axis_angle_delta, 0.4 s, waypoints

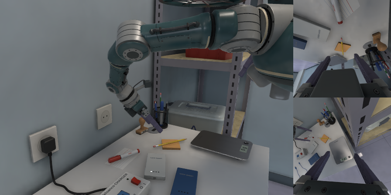R 326 -38 293, 18 38 -90, 37 -88 -30, 80. L 290 345 109, 22 -59 -77, 94 35 0, 80. Camera -449 452 434, 96 -10 -28, -10 -99 2

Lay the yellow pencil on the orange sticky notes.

done
